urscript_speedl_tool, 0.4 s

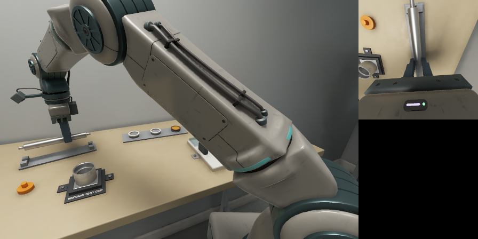R -362 274 493, 0 100 0, -54 0 84, 19. Base. Camera 339, 1 38 92, 100 -2 0

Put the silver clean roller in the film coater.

speedl(in_tool([-0.120, -0.063, -0.047, -0.01, 0.02, 0.05]), a=5)
rq_move(255)
set_base([0.000, 0.000, 0.000])
